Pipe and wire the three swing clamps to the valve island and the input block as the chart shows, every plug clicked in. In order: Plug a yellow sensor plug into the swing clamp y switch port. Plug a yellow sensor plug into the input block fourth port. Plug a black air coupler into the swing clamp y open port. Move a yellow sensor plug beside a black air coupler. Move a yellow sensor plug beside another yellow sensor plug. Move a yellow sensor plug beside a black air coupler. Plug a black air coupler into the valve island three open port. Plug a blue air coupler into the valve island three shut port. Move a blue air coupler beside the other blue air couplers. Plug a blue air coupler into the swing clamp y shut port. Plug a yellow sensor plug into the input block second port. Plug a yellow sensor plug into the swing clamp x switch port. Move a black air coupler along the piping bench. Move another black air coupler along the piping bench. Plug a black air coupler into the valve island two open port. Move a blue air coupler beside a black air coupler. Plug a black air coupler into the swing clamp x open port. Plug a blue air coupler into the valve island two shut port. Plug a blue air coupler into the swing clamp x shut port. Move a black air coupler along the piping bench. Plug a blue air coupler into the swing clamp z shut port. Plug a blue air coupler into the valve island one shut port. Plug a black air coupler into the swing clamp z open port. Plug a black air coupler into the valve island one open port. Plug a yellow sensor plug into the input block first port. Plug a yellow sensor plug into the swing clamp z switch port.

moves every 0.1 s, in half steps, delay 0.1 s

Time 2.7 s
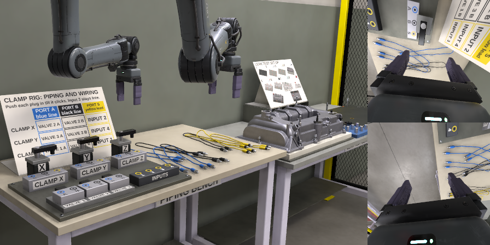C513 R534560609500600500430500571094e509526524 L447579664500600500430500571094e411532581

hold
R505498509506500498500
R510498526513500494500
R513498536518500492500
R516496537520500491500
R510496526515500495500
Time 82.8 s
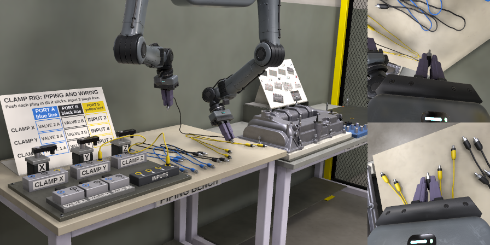C513 R552622703536580452420500440012e584530677 L483589713510597523409500541012e454524614

R499448530526504517500 L456478468506468498500
R500448534529504518500 L457476470504466499500
R501448535529504518500 L457476470504466501500
R497448537529504518500 L454478468506468500500
R497448537529506518500 L452478469506468500500
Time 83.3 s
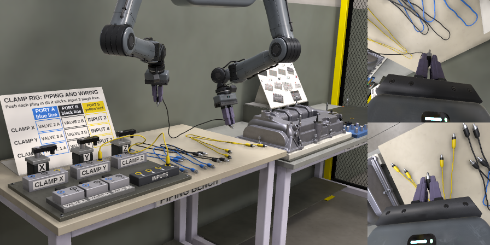C513 R552608712520594474417502444012e597524666 L472583705502596530401499511012e444515603

R501448537529506518500 L454478468504466501500
R499446538529504520500 L455478470506466500500
R499446536529504520500 L459478471506468500500
R499446536529504518500 L467484477504476501500
R497444539529504518500 L476490484503484501500
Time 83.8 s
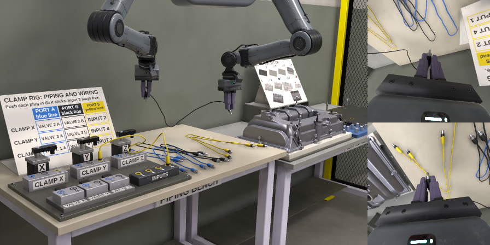C513 R552592722502600501414502448012e618516668 L460576696493594534402500480012e438505594

R496448535527504519500e613436632 L486494494500492500500
R497452530524502517500e587432642 L496498499
R500456527524502516500e554442626
R504462526521504512500e526462584 L500500500
R505476517513504508500e510480545
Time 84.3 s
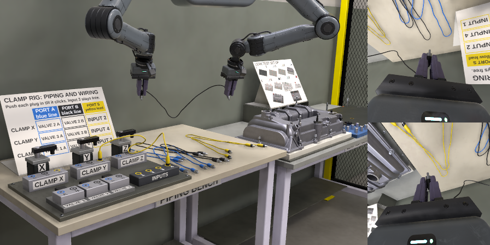C513 R551578731486596526413500451012e644500702 L456575694490593534404500472012e438503592

hold
R501498504
hold
hold
hold
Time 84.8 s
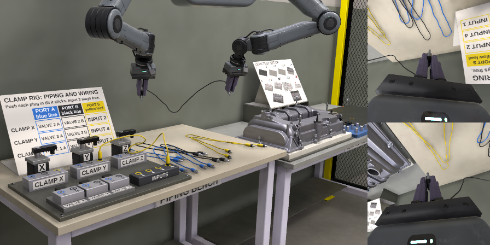C513 R551575733483593532412500453012e645497708 L456575694490593534404500473012e438503592

hold
hold
B497503502
B492508505
B486515509
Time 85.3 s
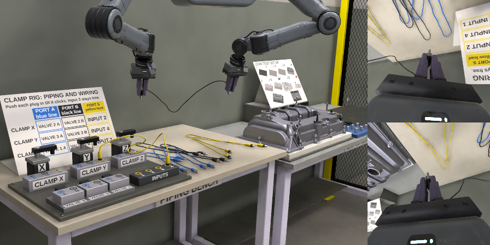C513 R551575733483593532412500453012e645497707 L456575694490593534404500472012e437503591

B481521512
B477526515
B472531517
B467535520
B464539522
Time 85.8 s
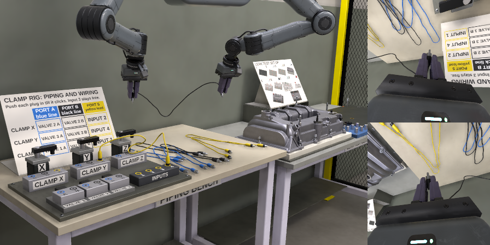C513 R541575719481593531414500448012e636497698 L448575675488593534405500468012e434503572

B461542524
B458545526
B455547528
B454549528
B453550529
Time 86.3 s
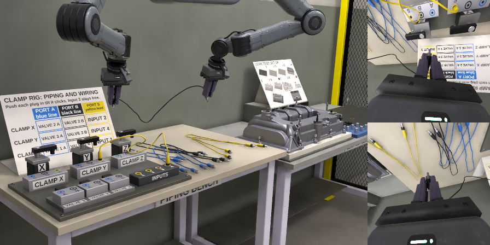C513 R522575690479593529420500440012e619497678 L434575637485593532409500459012e431503533

B452550529
B453550529
B454549528
B456547527
B458545526
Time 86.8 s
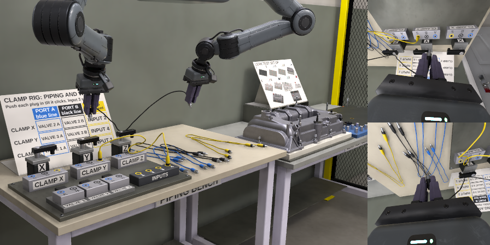C513 R504575654475593526427500432012e602497653 L423575591481593531414500449012e431503488

B460542525
B464538522
B468535520
B472531518
B476525515
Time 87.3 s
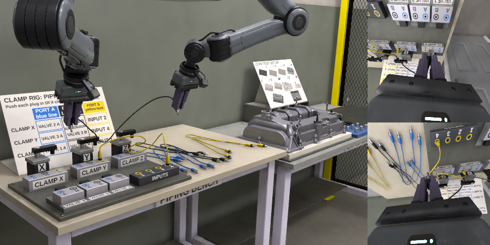C513 R493575623473593524434500425012e590497632 L418575554479593529419500441012e436503451

B481520511
B487515508
B492509505
hold
hold
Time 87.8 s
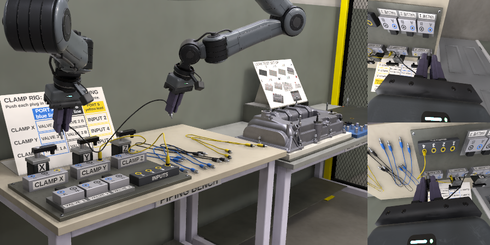C513 R489575609472593523437500422012e586497622 L416575536478593528422500438012e439503435

hold
hold
hold
hold
hold
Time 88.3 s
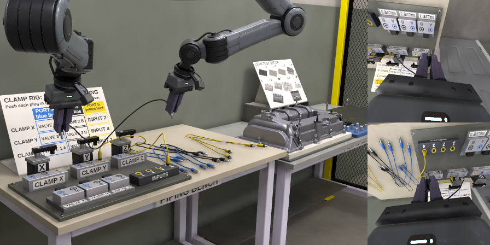C513 R489575609472593523437500422012e586497622 L417575537478593528422500438012e439503435

hold
hold
hold
R486506490501498504500 L500504519503504501500
R472512477504496507500 L501510542507508502500
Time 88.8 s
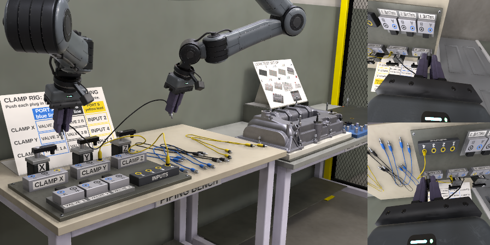C513 R489575609472593523437500422012e586497622 L417575537478593528422500438012e439503435

R456518466508492512500 L500514567510512505500
R444524455511490515500 L502520587513518507500
R435526447512490517500 L505522601516520505500
R428528439512488519500 L503522604517520507500
R426530437512488519500e452548446 L505524608517522507500
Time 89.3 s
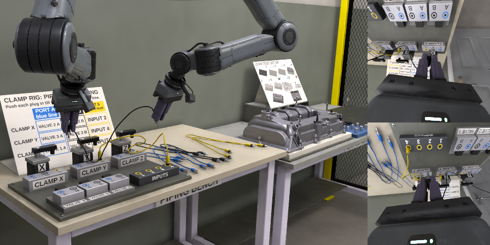C513 R476580599459587527443499418012e576512609 L417580557478589540414502449012e438514447

R426530439512488519500e450542455 L505524610517522507500
R429530441512486519500 L505522608519522507500
R435532441510488518500 L506522605519522507500
R448536454507490515500 L506524605517522507500
R463540470505492509500 L505524603514522506500
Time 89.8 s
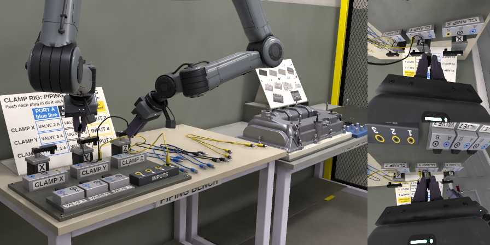C513 R456589582441575531453499412012e563524595 L418586587482579558405502468012e436526466

R480546483504496505500 L505530589514518504500
R490550488501498504500 L504538566512514505500
R496556493 L504544541507510502500
R500558500e479508498 L501550525504506501500
R500548500 L499558511
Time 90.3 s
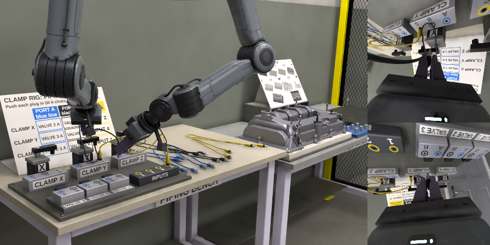C513 R450603577436570531457500410012e556527591 L419596608488571569401500483012e433531484

R502536499 L501562502
R502520499 L501554497
L499542498
L500522500
hold
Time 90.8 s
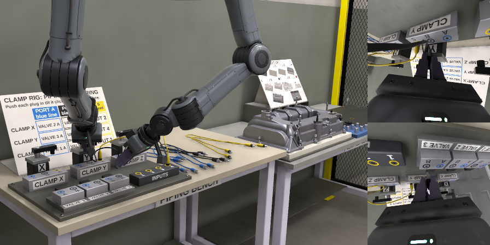C513 R450611576436571530457500410012e553528590 L419610610488570570401500484012e433532490

hold
hold
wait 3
R500510500 L500512500
R500520500 L498520501
R501520502 L498520501
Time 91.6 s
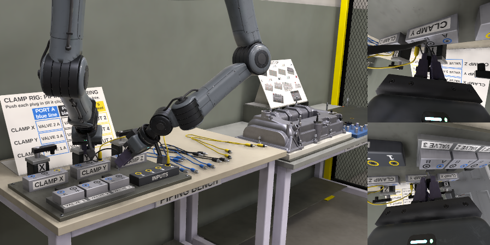C513 R450612576436571530457500410012e552528590 L419612610488571570401500484012e433532491

R501516502 L500518500
R501510502
L501514497
R500500500
hold
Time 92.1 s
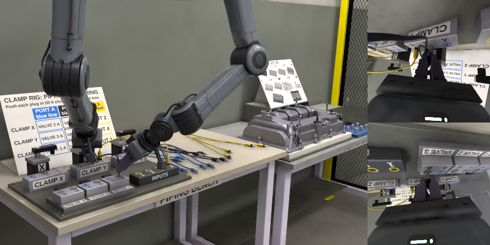C513 R450615577436571530457500410012e551529589 L419614610488569571401499484012e434532492

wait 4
R503500501
hold
hold
hold
L502514499495496497500
L502512499495492497500
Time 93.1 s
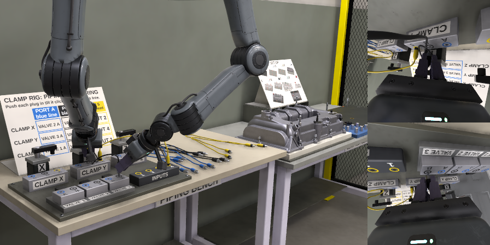C513 R450616577436571530457500410012e551529589 L419614610488569571401499484012e434532492

L501510497495490497500
L501510497495490497500
L499508498497490499500
L501506497497490499500
L499506498496490499500
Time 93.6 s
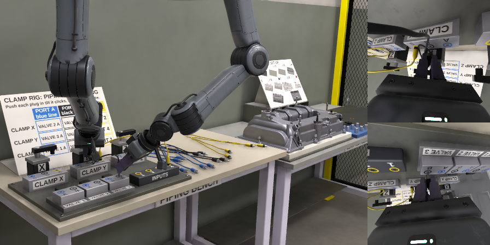C513 R450616577436571530457500410012e551529589 L419614610482569570403499475012e437532493

L499504498497490499500
L498498501499490498500
L498496501500492500500
L501496502500492500500
L501498502500490500500
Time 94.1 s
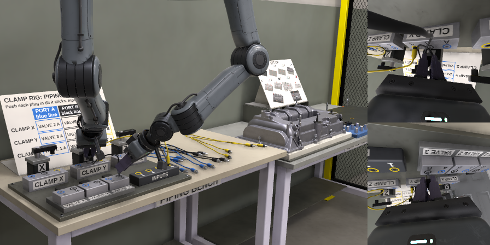C513 R451615577436571530457500410012e551529589 L419614610477571567406500467012e441532494

L500500500500490500500
L500502500500492500500
L500508500
L500514500
L498510501
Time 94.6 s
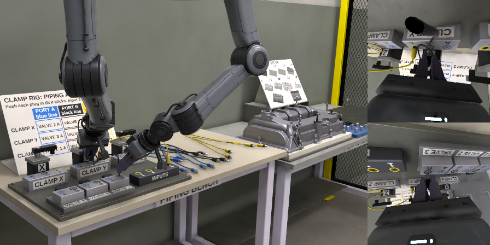C513 R451615577436571530457500410012e551529589 L419615610472571565408500460012e444532496

hold
hold
hold
hold
R498504501 L501506502
R498510501 L501512502
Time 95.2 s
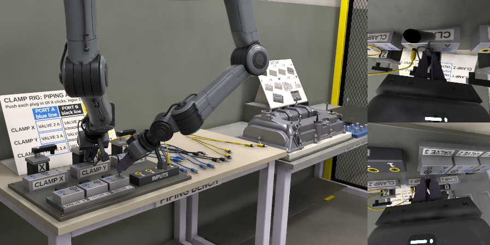C513 R451616577436571530457500410012e551529589 L419616610472571565408500460012e444532496

R501508502
L500504500
L500504500
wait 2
R500508500 L500510500
R500514500 L500516500
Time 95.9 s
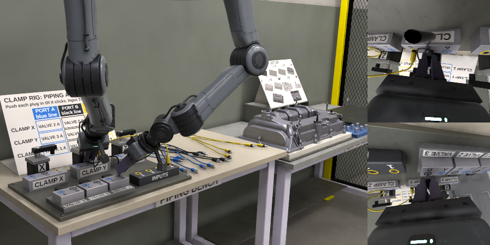C513 R450617577436570530457499410012e550529589 L419617610472570565408500460012e444532497

R501516502 L500518500
R501518502 L500520500
hold
hold
R502504499499500498515 L500506500498500501514
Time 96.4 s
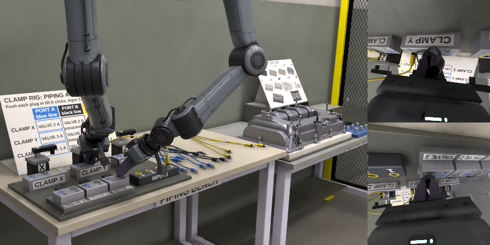C513 R450619577435570531457500410012e549529588 L419619610472570566408500460012e444532498

R502500499500500500509 L500502500500500500508
hold
hold
R501500502 L502502499
hold
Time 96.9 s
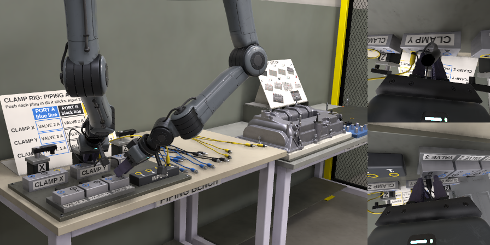C513 R450619577435570531457500410021e549529588 L419619610472570566408500460020e444532498

R500498500
R504496499 L501498497
R513482494 L507484487
R522468491 L510470478
R526458488500502500500 L512458473
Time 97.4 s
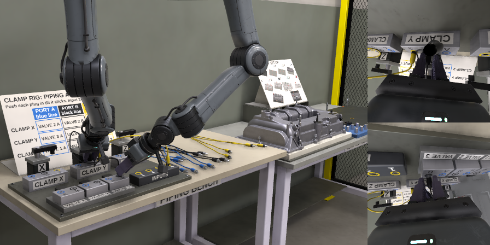C513 R451617576435570531457500410021e551529588 L420617609472570566408500460020e444532496

R524452488500504500500e528490504 L511446476500504500500
R518444492500512500500e521492493 L509432482500510500500
R512436498500522500500 L507420489500514500500
R505428503500530500500 L505416488498516501500e473490454
R506426506500532500500 L504422480496514499500
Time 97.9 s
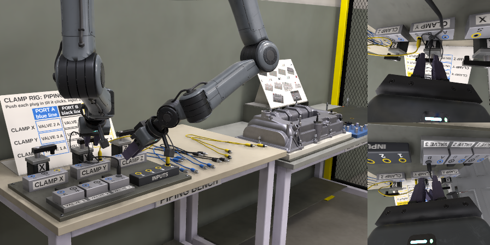C513 R457602574439570536449499414021e558526586 L423600603476570567406500466020e443530482

R512436511499526496500 L504440459490508495500
R522450518497518490500e518490457 L505460437485502492500
R532464528491506486500e533484483 L505478417481496491500
R543480537488496481500 L504492400477492493500
R550488545486490477500 L507496397476490491500
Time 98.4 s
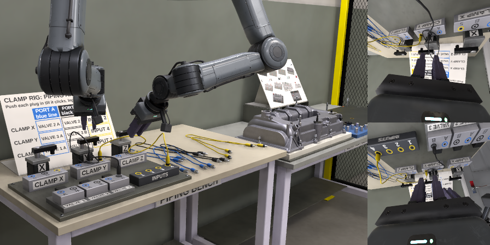C513 R463586578452576544433500426021e563524577 L424585588483579559404501471020e440526467

R551494543484484476500 L505496396474488491500
R553496542482482476500 L504496394474488491500
R554494546482484476500 L507498397476490491500
R548494539483486478500 L506498406477490493500
R542494535486488481500 L503496415479490492500
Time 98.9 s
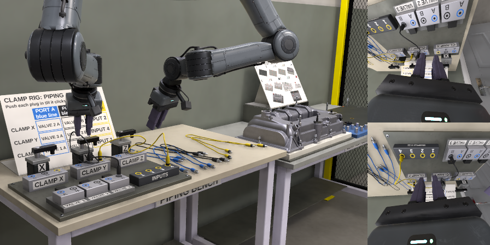C513 R477584590466591525445502417021e575517594 L426583559486591538408502462020e441517450

R537494532488488483500e547458517 L501496424481492493500
R531494524489490485500e548468458 L504498434484494495500
R527496521490492488500e535480420 L502500445486494496500
R521498512496494493500e521488439 L502500468
R510500505e505496477 L501500489
